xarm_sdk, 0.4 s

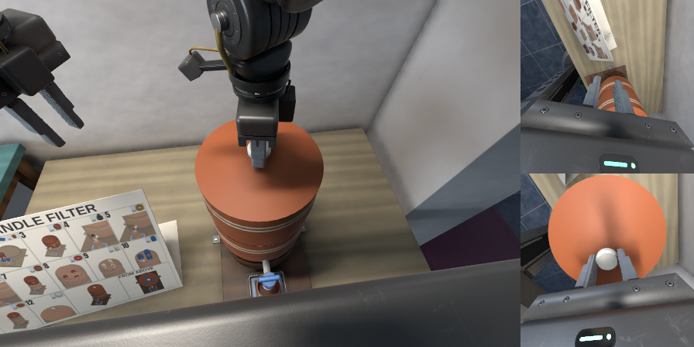R 368 -40 400, 0 0 -100, 98 -17 0, 36. L 381 221 471, 0 0 -100, 87 -49 0, 24. Base. Head -7 57. Camera 119 -9 718, 54 -7 -84, -13 -99 0
right.set_servo_cartesian([368.0, -40.2, 399.8, 180.0, -0.2, 80.0])
right.set_gripper_position(280)
left.set_servo_cartesian([381.4, 221.0, 470.7, 179.7, 0.1, 60.5])
left.set_gripper_position(187)
base.move(0.0, 0.0, 0.0)
head.move(-7.5, 57.3)

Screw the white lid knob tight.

right.set_servo_cartesian([368.2, -40.1, 396.7, 180.3, 0.1, 25.2])
right.set_gripper_position(219)
left.set_servo_cartesian([381.7, 221.1, 470.8, 179.7, 0.2, 60.6])
